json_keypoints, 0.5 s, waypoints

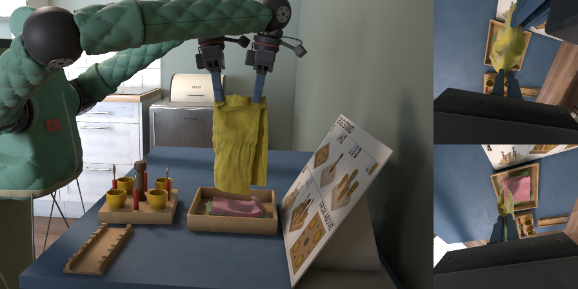R 866 -221 307, -16 4 -99, 13 -99 -6, 7. L 769 -231 307, 17 -11 -98, 13 -98 14, 8. Base. Camera 994 -1276 419, -21 95 -22, 98 22 2
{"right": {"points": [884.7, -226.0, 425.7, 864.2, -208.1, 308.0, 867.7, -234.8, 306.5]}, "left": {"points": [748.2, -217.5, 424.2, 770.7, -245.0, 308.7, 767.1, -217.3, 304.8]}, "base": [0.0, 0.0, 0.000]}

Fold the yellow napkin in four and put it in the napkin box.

{"right": {"points": [895.4, -288.1, 425.4, 874.7, -269.1, 308.1, 877.8, -293.1, 306.2]}, "left": {"points": [757.4, -269.8, 422.6, 780.3, -302.8, 308.7, 776.9, -276.7, 303.7]}, "base": [0.0, 0.1, 0.000]}
